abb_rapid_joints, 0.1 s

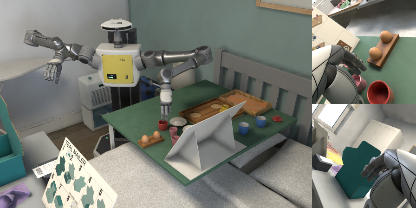R joints 144 109 -117 144 -128 61 -102, 497 -303 261, 58 -1 -81, 81 -2 58, 69, tips 12 8 134, 25 94 136, 7 93 135, -11 94 131. L joints 74 93 -78 134 57 -63 78, 574 359 94, 0 0 -100, -99 -14 0, 80, tips 11 -3 134, 25 -100 136, 7 -99 136, -11 -43 71. Torso joints 555. Base. Camera 2108 469 978, -88 -9 -47, -9 100 -1
T_ROB_R: MoveAbsJ [143.9,108.6,-117.4,144.0,-128.2,61.0,-101.8], vmax, fine, tool0;
T_ROB_R: g_MoveTo 69.3;
T_ROB_R: Set_thumb [11.6,8.2,134.0];
T_ROB_R: Set_index [24.8,93.9,135.6];
T_ROB_R: Set_middle [6.6,93.4,135.5];
T_ROB_R: Set_ring [-11.3,94.1,131.4];
T_ROB_L: MoveAbsJ [74.5,93.2,-78.2,134.2,56.9,-63.5,78.3], vmax, fine, tool0;
T_ROB_L: g_MoveTo 80.4;
T_ROB_L: Set_thumb [10.8,-2.9,134.2];
T_ROB_L: Set_index [25.3,-99.7,135.6];
T_ROB_L: Set_middle [7.0,-99.3,135.5];
T_ROB_L: Set_ring [-10.6,-43.5,71.0];
Set_torso [554.7];
Set_base [0.0,0.0,0.0];

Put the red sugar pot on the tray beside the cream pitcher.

T_ROB_R: MoveAbsJ [143.9,108.7,-117.4,144.0,-128.2,60.9,-101.8], vmax, fine, tool0;
T_ROB_R: Set_thumb [12.1,8.5,134.5];
T_ROB_R: Set_index [24.8,94.1,135.6];
T_ROB_R: Set_middle [6.6,93.6,135.5];
T_ROB_R: Set_ring [-11.3,93.9,131.4];
T_ROB_L: MoveAbsJ [73.2,92.4,-78.6,134.2,54.6,-62.6,79.0], vmax, fine, tool0;
T_ROB_L: Set_thumb [10.9,-2.7,134.1];
T_ROB_L: Set_index [25.3,-99.9,135.6];
T_ROB_L: Set_middle [7.0,-99.5,135.6];
T_ROB_L: Set_ring [-10.5,-43.5,71.1];
